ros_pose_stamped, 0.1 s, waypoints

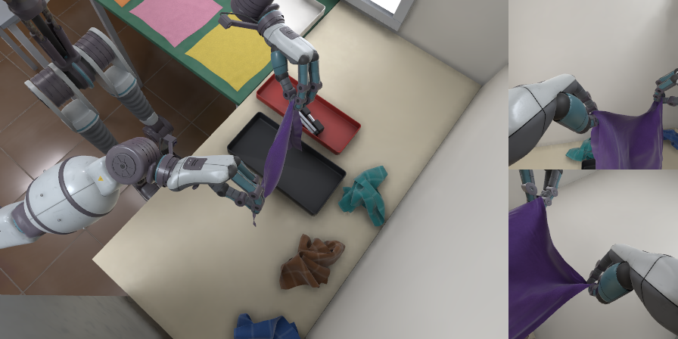R 667 -23 347, 81 7 -58, 47 51 72, 0, tips 21 54 151, 31 69 154, 6 66 152. L 597 220 354, 54 -46 -70, -83 -15 -54, 0, tips 21 -51 152, 30 -67 154, 6 -62 154. Base. Camera 784 -165 1047, -21 27 -94, 78 63 0
right_pose: {position: {x: 0.6669, y: -0.0235, z: 0.3474}, orientation: {x: 0.424, y: 0.781, z: 0.252, w: 0.383}}
right_gripper: {position: 0.0000}
right_thumb: {thumb_x: 0.0207, thumb_y: 0.0536, thumb_z: 0.1507}
right_index: {index_x: 0.0307, index_y: 0.0686, index_z: 0.1539}
right_middle: {middle_x: 0.0055, middle_y: 0.0660, middle_z: 0.1525}
left_pose: {position: {x: 0.5967, y: 0.2200, z: 0.3539}, orientation: {x: -0.654, y: 0.651, z: -0.384, w: 0.029}}
left_gripper: {position: 0.0000}
left_thumb: {thumb_x: 0.0209, thumb_y: -0.0509, thumb_z: 0.1524}
left_index: {index_x: 0.0303, index_y: -0.0667, index_z: 0.1544}
left_middle: {middle_x: 0.0062, middle_y: -0.0620, middle_z: 0.1538}
base: {forward: 0.0000, left: 0.0000, turn_left: 0.000}

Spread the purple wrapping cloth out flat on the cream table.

right_pose: {position: {x: 0.6671, y: -0.0233, z: 0.3475}, orientation: {x: 0.424, y: 0.780, z: 0.255, w: 0.384}}
right_thumb: {thumb_x: 0.0229, thumb_y: 0.0629, thumb_z: 0.1474}
right_index: {index_x: 0.0294, index_y: 0.0597, index_z: 0.1506}
right_middle: {middle_x: 0.0058, middle_y: 0.0649, middle_z: 0.1520}
left_pose: {position: {x: 0.5972, y: 0.2202, z: 0.3539}, orientation: {x: -0.652, y: 0.652, z: -0.386, w: 0.022}}
left_thumb: {thumb_x: 0.0233, thumb_y: -0.0648, thumb_z: 0.1472}
left_index: {index_x: 0.0288, index_y: -0.0561, index_z: 0.1502}
left_middle: {middle_x: 0.0066, middle_y: -0.0577, middle_z: 0.1516}
base: {forward: 0.0000, left: 0.0002, turn_left: 0.000}
